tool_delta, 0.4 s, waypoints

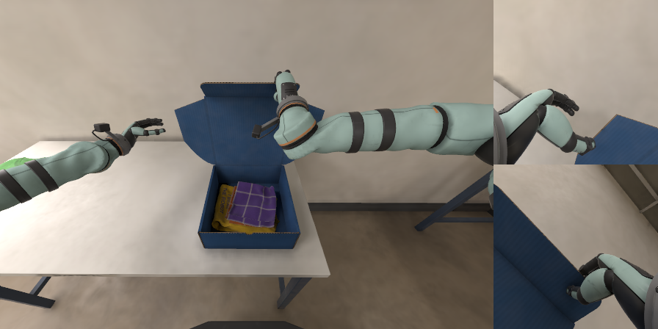R 83 145 469, -1 38 93, 0 -93 38, 0, tips 12 35 103, 17 46 105, 1 45 106. L -286 270 493, 88 9 48, 48 0 -88, 52, tips 13 -7 104, 18 -72 106, 4 -72 105. Base. Head 0 35. Camera 584, 0 67 75, 100 0 0

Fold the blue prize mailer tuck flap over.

R500490507476500500500t502511496i499488495m503491495 L499499501500500500501t500500500i500501500m500500500 B500500500 E500501
